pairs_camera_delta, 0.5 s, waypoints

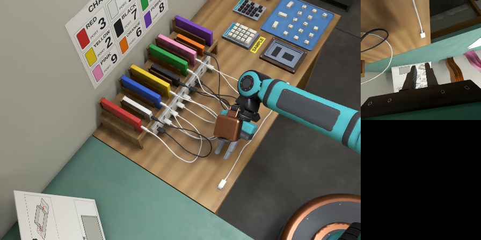R 129 100 1162, -41 89 22, 79 46 -40, 22. Camera 1199, -6 -48 -87

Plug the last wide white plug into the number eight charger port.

position x=+13 y=+73 z=+44 rotation rx=+5.3 ry=-3.1 rz=-3.4
